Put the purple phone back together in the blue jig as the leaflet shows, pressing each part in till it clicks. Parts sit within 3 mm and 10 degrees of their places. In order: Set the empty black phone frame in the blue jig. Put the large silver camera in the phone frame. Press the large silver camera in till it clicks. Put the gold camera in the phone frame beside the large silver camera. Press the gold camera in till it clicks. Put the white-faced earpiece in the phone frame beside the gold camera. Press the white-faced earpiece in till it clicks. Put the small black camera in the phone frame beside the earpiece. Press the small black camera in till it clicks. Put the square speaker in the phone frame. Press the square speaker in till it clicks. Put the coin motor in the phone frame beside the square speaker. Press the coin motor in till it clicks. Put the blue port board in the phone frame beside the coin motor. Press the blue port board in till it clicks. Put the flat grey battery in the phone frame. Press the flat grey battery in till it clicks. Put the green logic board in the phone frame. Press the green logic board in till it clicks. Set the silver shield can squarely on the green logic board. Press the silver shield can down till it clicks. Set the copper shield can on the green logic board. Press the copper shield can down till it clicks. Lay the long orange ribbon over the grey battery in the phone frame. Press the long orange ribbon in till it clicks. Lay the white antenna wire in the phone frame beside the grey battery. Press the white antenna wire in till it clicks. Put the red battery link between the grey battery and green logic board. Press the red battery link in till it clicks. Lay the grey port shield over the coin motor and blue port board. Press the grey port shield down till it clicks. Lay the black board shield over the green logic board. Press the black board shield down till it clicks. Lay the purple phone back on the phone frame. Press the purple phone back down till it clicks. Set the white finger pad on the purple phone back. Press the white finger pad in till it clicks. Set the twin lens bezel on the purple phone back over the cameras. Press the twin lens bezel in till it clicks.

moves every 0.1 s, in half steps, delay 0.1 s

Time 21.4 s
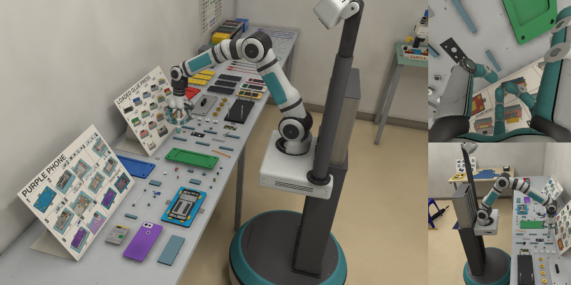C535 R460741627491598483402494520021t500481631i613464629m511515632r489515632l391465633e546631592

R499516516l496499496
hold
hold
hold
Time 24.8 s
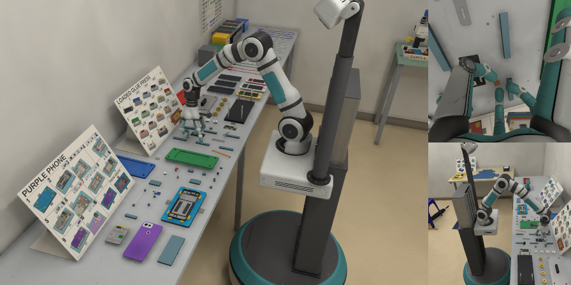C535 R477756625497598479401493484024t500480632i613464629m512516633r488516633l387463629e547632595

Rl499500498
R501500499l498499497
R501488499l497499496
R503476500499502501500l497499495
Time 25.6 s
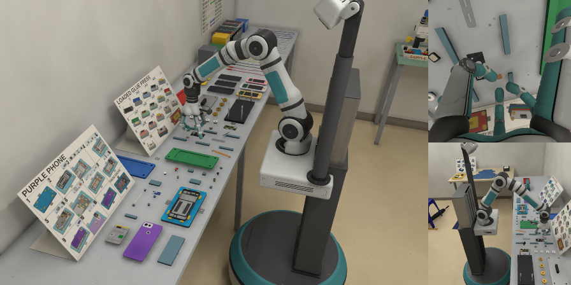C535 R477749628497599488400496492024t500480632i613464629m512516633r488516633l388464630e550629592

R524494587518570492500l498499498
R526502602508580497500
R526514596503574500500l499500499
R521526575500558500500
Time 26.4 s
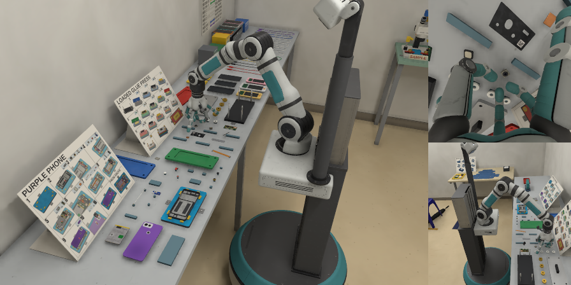C535 R484756657500600500423500564024t500480632i613464629m512516633r488516633l387463629e548634603

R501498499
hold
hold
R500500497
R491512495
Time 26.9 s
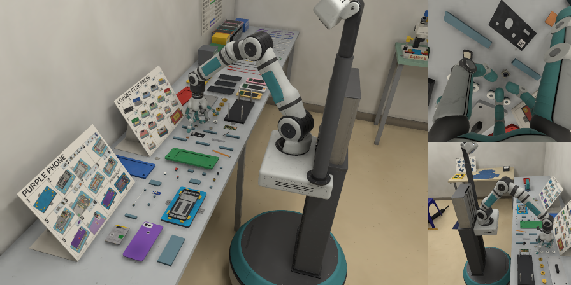C535 R484756657500600500423500563024t500480632i613464629m512516633r488516633l387463629e548635603

R484524491
R487528494
R494522497
R501512499
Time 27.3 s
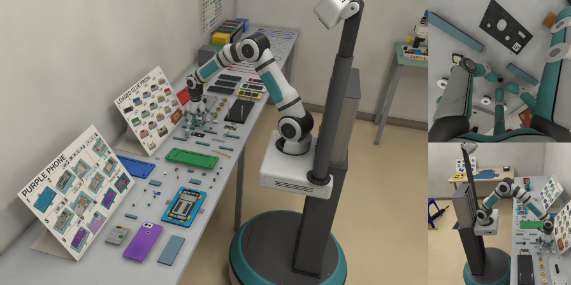C535 R481761655500600500423500563024t500480632i613464629m512516633r488516633l387463629e545637604

R501504499
hold
Rr500501500
Rt500501500m499499500r501499500
Rt500504500m497496500r503497500
hold
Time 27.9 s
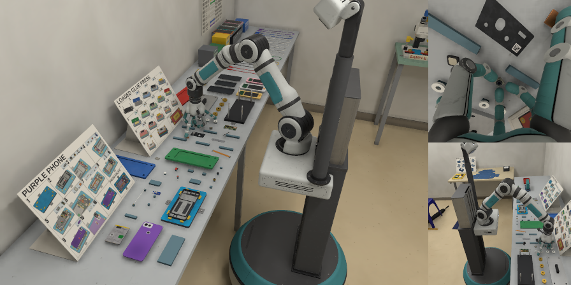C535 R481762655500600501423499563023t500480632i613464629m511516632r488516632l387463629e544637604

Rt500504501r503497501
Rt500504501m497496501r503497501
Rt500499500m500500501r503496500
Rt500500499r500499500
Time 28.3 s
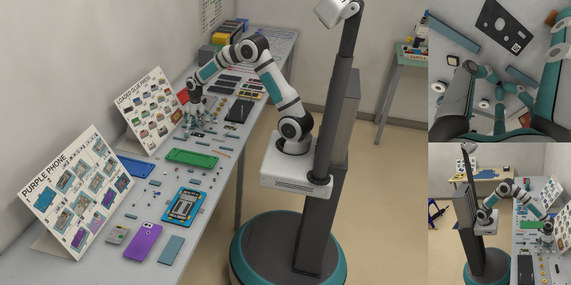C535 R481762655500600501423499563014t500485633i613464629m509512633r491512633l387463629e544637604

Rt500502498i498500502m499499498r501499498l503501503
Ri496501504r500500499l505502505
Ri495501504l506502505
hold
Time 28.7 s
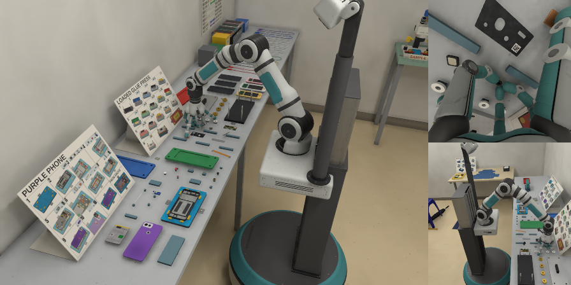C535 R481762655500600501423499563013t500485632i612464630m508512632r492512632l388464630e544637604

hold
Ri494502505m500498499l505501504
Rl506502505
R503500500
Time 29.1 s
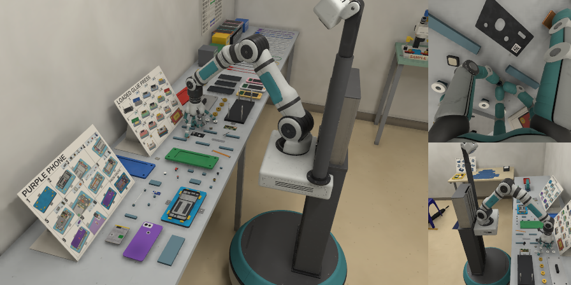C535 R481762655500600500423500563013t500485632i610464632m508512632r492512632l392465633e544638604

R503492500
R503484494
R500466479500498500500
R498450458500496500500i497501502r500498499
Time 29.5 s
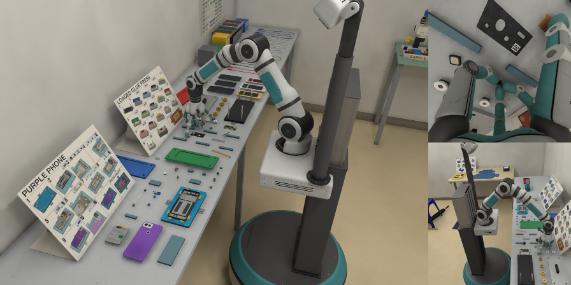C535 R481761655500600500423500563013t500485632i606466635m509511632r492512632l396467637e545637604

R498446425501494501500
R497452397500492500500
R496462380500490500500i499500501
R494474373500490500500
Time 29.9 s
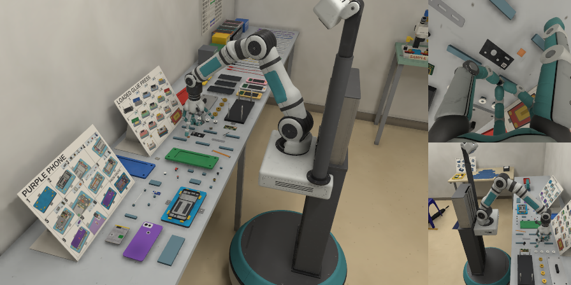C535 R480751640499600501420499560013t500485632i603467638m509511632r491511632l397467638e551629593

R494484370499490499500
R494490370499490499500
R494494370497490500500i501500499r501499499
R495496369497490500500
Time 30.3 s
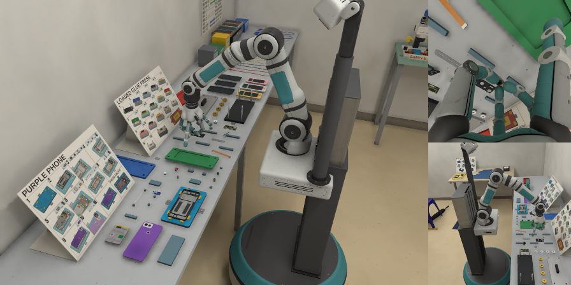C535 R479747611500600501416499553013t500485632i602467638m509511632r491511632l397467638e556624581

R495498369497490500500
R494500370499490501500i499500500
R494500370499490501500
R494500370499490499500
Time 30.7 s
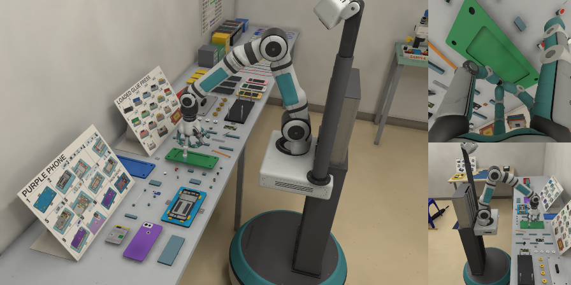C535 R478746583499600501412499547013t500485632i603467637m509511632r491511632l397467638e559622572

R494500370499490499500
R494502370497490500500
R494506370497490500500
R493510374497490500500
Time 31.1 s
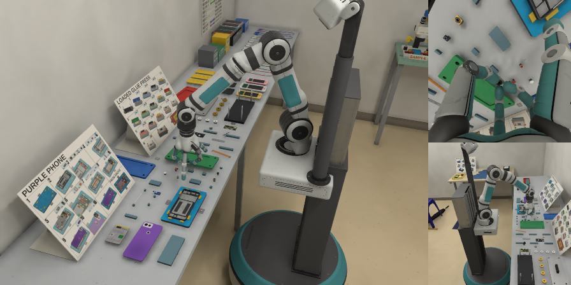C535 R477747554500600501408499540013t500485632i601467638m509511632r491511632l397467638e558622564

R493516386497492500500
R494520405499492501500
R497526438
R500526465
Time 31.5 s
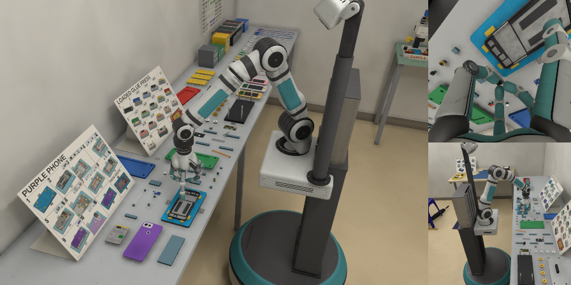C535 R476750529500600501406499534013t500485632i602467638m509511632r491511632l397467638e552625556

R499514486
hold
hold
Rt500501500m498499500r502499499
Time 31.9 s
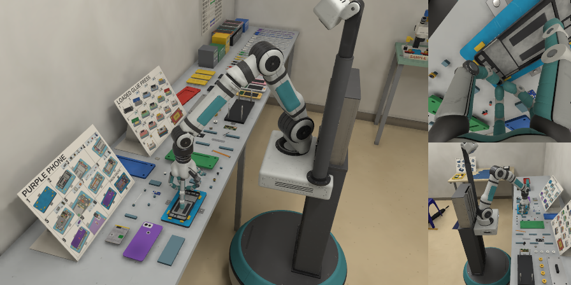C535 R475754524500600501406499534013t500485632i602467638m509511632r491511632l397467638e550627553

hold
hold
R503498503t500502499m499499499
hold
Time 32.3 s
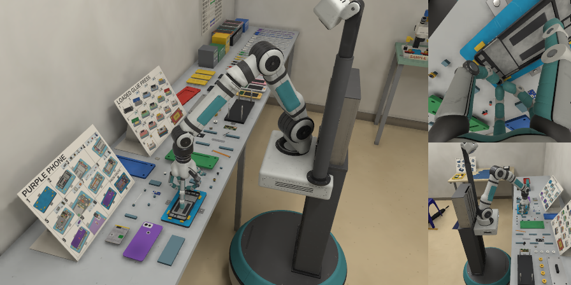C535 R475754524500600501406499533013t500485633i602467638m508511633r492512632l397467638e550627553

hold
R501500501500498500500
R501508501
R500514503
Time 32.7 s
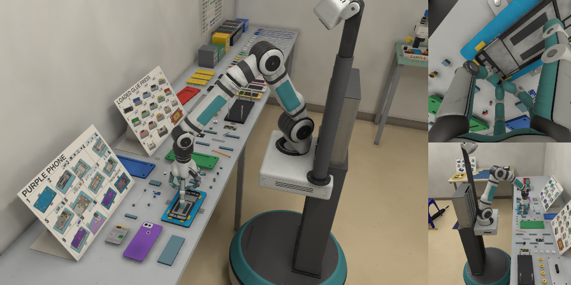C535 R476754524500600501406499533013t500485633i602467638m508512633r492512632l397467638e550627553

R501516501
R501512501
R501506501
hold
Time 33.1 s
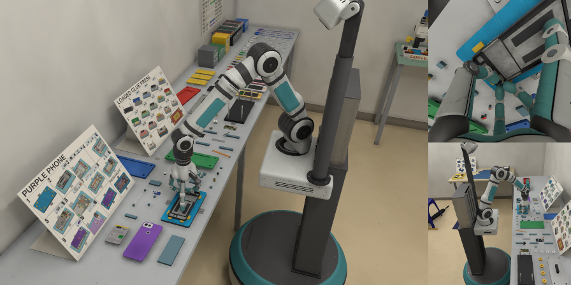C535 R475758525500600501405500533013t500485633i602467638m508512633r492512632l397467638e548628552

hold
Rt500501499r500499499
Rt500500499m499500500r500500501
Rt500499500m500501500r500501500
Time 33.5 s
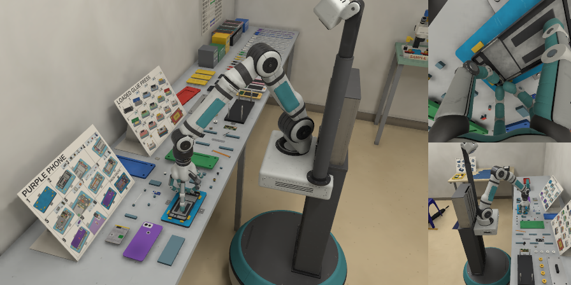C535 R475758525500600501405499533013t500485633i602467638m508511632r492512632l397467638e548628552

Rt500499500m501501500r499501500
Rt500498500m501502500r499502500
Rt500498500m502502500r498502500
Rt500497500m503503500r497503500
Rm503503501r497503501
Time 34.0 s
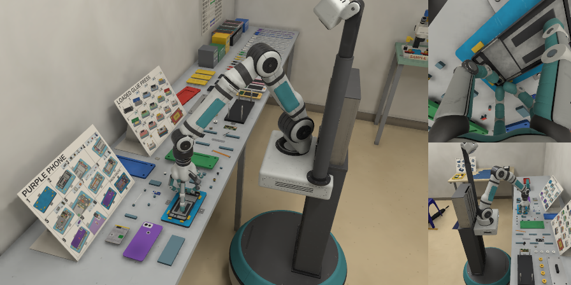C535 R475758525500600501405500533016t500483633i602467638m509512632r491513632l397467638e547628552

Rm501502501r499502501
hold
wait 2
R499490501
R490480505500500503500
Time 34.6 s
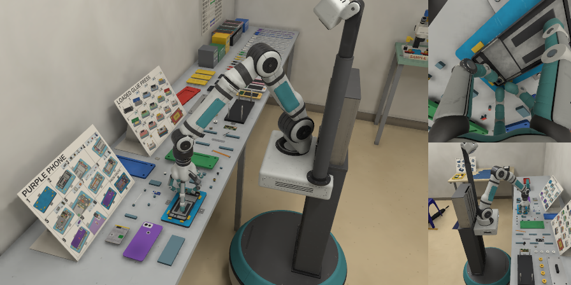C535 R475758525500600501405500533021t500481633i602467638m510514632r490515633l397467638e547628552

R485484508500500506500i504499497l496499497
R485502508503498508500i507498495l493498495
R489516506503498508500i508498494l492497493
R497522503i506498495l494498494
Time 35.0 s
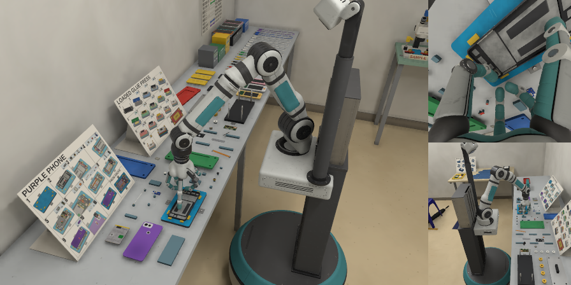C535 R472756526496600502405496532021t500481633i604466636m510515632r490515633l394466635e548628553

R501524501i505498496
R501528501
R500526503t500497505
Rl494498494
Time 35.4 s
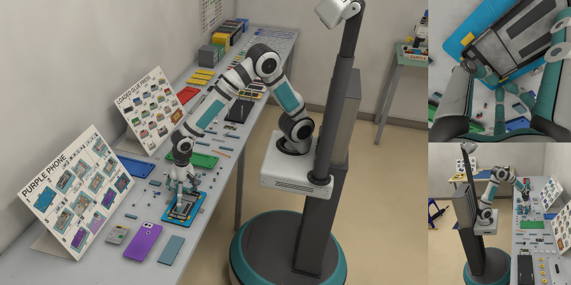C535 R472759526495600502405494532019t500485626i612463630m510515632r490515633l392465634e546629552

R497506503t500495509
R496482504t500493511
R499474504t500493511l496499496
R503482503t500494507l496499496
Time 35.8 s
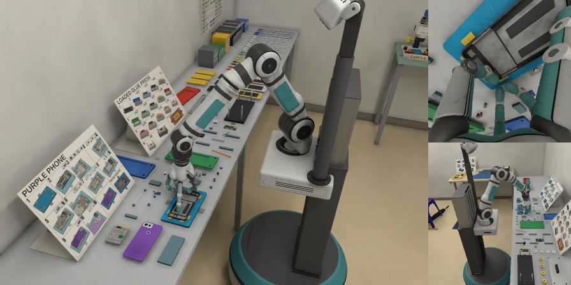C535 R471758526495600502405494532020t500483632i612463630m510515633r490515633l391465632e547629552

Rt500501499
Rt500503496
Ri501500499
R504488504t500502497r500499500
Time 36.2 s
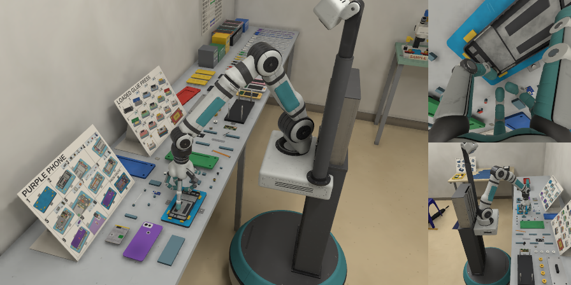C535 R471756526494600502405494532022t500480635i612463630m510515633r490515633l391465632e548628553

R513470509500502497500
R534464522497502494500
R558472540497500492500
R583484557498500493500
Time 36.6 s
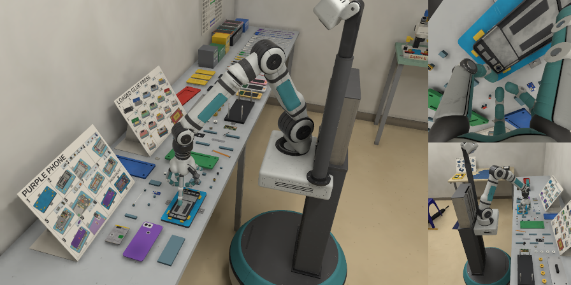C535 R475751528496600501406496532020t500482632i613463629m510515633r490515633l390465632e552625555

R602492569
R602498569
R588504558
R563514544
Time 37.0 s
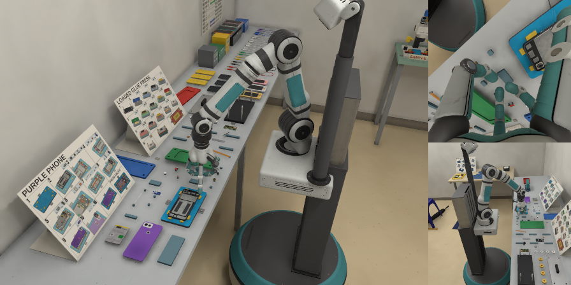C535 R494749542499600500405499532020t500482632i613463629m510515633r490515633l390465632e569619563

R537526525
R516524512
R506512505
hold
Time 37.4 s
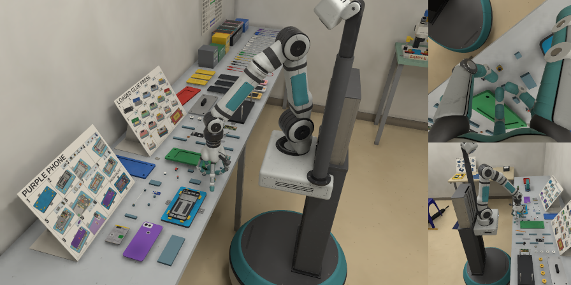C535 R504754548499600500405499533020t500482632i613463629m510515633r490514633l390465632e573618565

hold
hold
R507510490499506499500
R512522481499510499500
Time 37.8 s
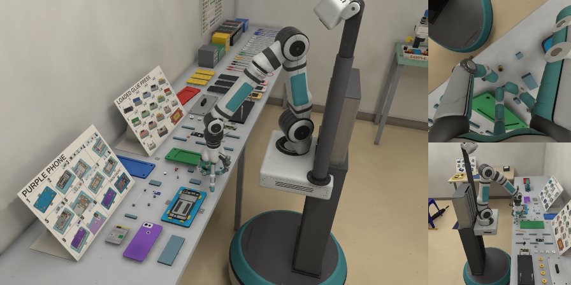C535 R504754548499600500406499533020t500482632i613463629m510515633r490514633l390465632e573618565

R511528485
R505524494
R503512500500502500500
R501502501
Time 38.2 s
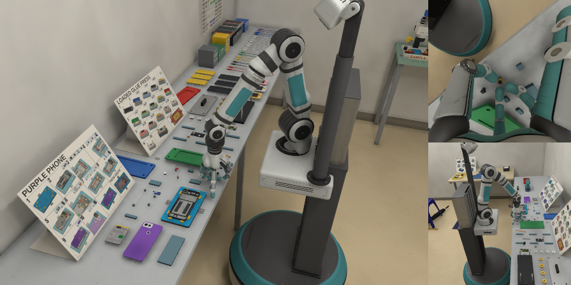C535 R506760545500600500407500537020t500482632i613463629m510515633r490514633l390465632e569619563

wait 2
Rt500503500m498497500r502497500l497498497
Rt500505500m497496500r503496500
Rm497496500r503496500
Rt500505500m497496500r503496500
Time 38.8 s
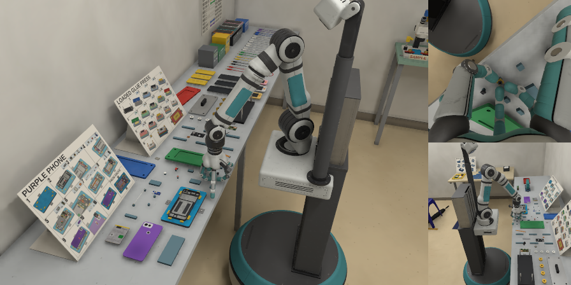C535 R506760546500600500407500537016t500484632i613463629m509513633r491513633l390464631e568619563

Rt500505500m497496500r503496500
Rt500505500m497496500r503496500l499500499
Rt500500499m499499499r501499499
Rt500501498i497501502m499498497r501499498l500501500
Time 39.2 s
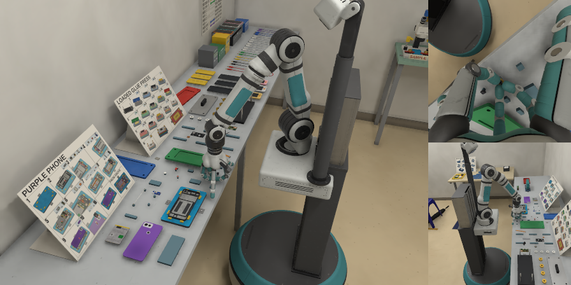C535 R505760546500600500407500537008t500488633i613463629m507510634r493509634l388463630e568619563

Ri496501504l501501501
Ri495502505l501500501
Ri496501504
Ri498501502
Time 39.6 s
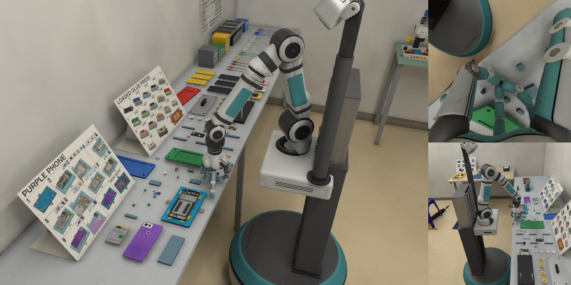C535 R506760546500600500407500537008t500488632i610464631m508510633r493508632l391465633e568619563

hold
R501494501i501500499l501500500
R501488501
R497474497
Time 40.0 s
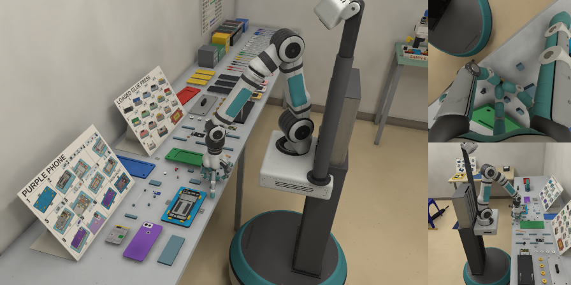C535 R506760546500600500407500537008t500488632i608465634m508510633r493508632l391464633e569619563

R488456492m498499499l502501502
R474452479500498500500
R454462461500496500500
R434476445500496500500
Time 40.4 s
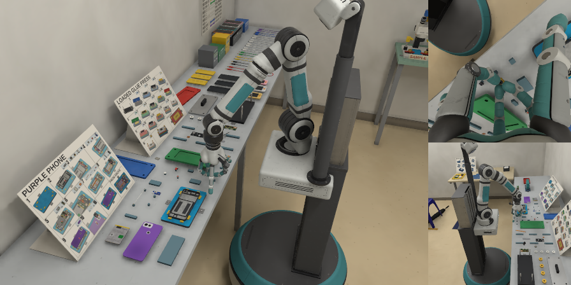C535 R502752543500600500407500537007t500488632i606466635m507510633r493508632l393465634e572618564

R419490434500496500500
R421500436
R434506445499496501500
R456512462
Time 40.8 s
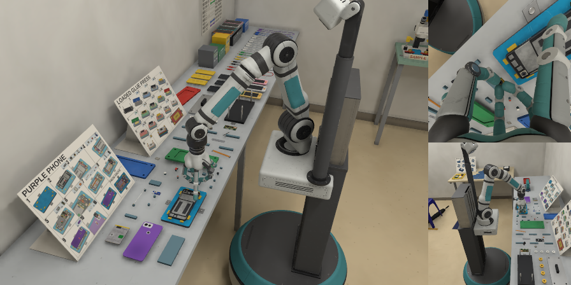C535 R486749529500600501406500535007t500488632i606466635m507510633r493508632l394465635e560622557

R478522480
R491522492
hold
R501500501
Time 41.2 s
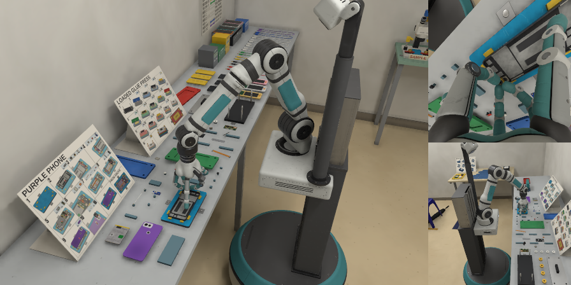C535 R480754524500600501406500533007t500488632i606466635m507510633r493508632l394465635e552626553

hold
hold
R501508501
R501516501
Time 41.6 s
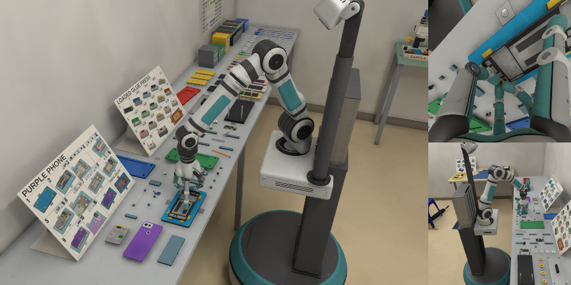C535 R480754524500600500406500533007t500488632i606466635m507510633r493508632l394465635e552626553

R501518501
R501512501
R501506501
R501500501
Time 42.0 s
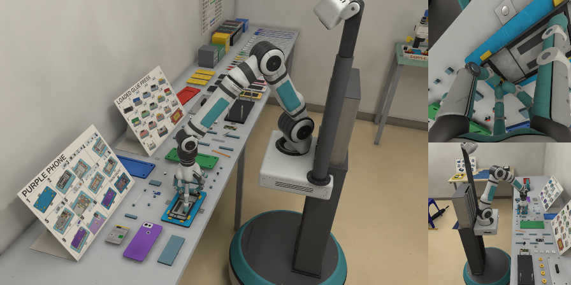C535 R479758524500600500406500533007t500488632i606466635m507510633r493508632l394465635e550627553

hold
hold
Rt500501500i501499499m499500500
Rt500499500i501500500m499500500r501500500
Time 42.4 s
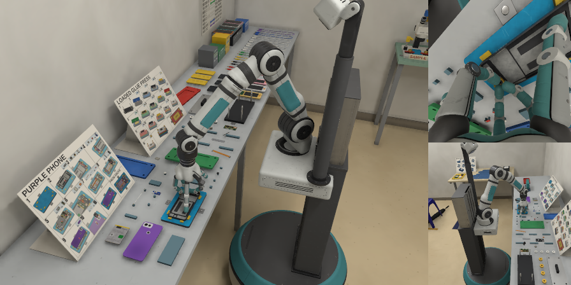C535 R479758524500600500406500533007t500488632i606466635m507510633r493508632l394465635e550627552

Rm500501500r500501500
Rm501501500r499501500
Rt500499500i500500501m501502500r499502500
Rt500496500i502499498m502503500r497504500l498499498
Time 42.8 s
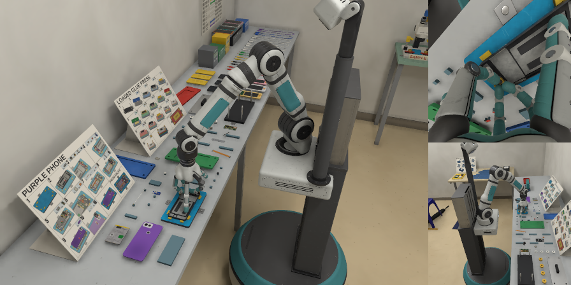C535 R479758524500600500406500533009t500487632i606466635m507510633r493509632l394465635e550627552

Rt500494500i504498496m504505500r496506500l495499496
Ri504498496m503504500r497505501l495498495
Ri504499497l495499496
Rr499502501
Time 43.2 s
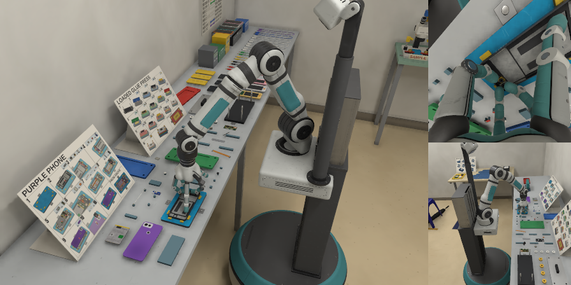C535 R479758524500600500406500533019t500482632i606465635m510514632r490513632l390464632e550627552

Ri504499497r499502501l496499496
Ri504499496r499502501l498499498
Ri503499497r499502501
Ri503499497r499502501l498499498
R497492503l499500499
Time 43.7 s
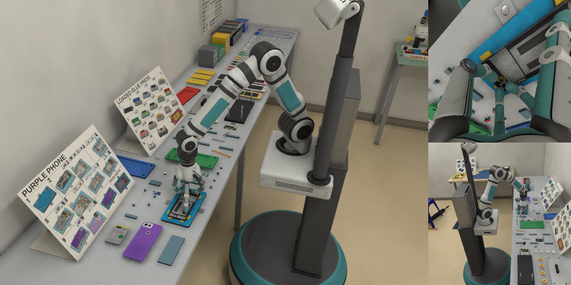C535 R479758524500600500406499533021t500481632i610465632m511515633r489515632l388464630e550627552

R489480506502500504500r499502501l499500499
R485484508502500510500i503499497r500501500
R483500509505500515500r500499500
R487516505506500514500i503499497
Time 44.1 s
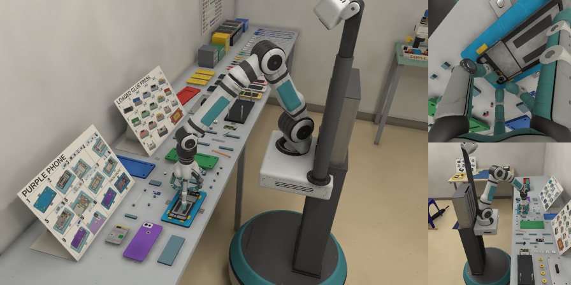C535 R476756525495600501406495533023t500481632i611464631m511515633r488516633l387463629e551626553

R496524502
R501524501
R503526503t500497504
R502526504t500494507
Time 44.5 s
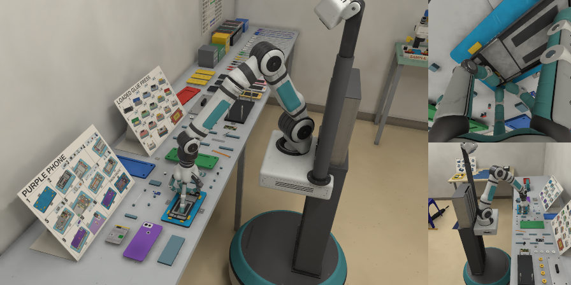C535 R475759525490599503406490533019t500486626i612464631m511515633r488515633l387463629e550627552

Rt500492509i501499499
R502508504t500490512i501499499
R503482503t500488513i501499498
R503472503t500487514i501500499
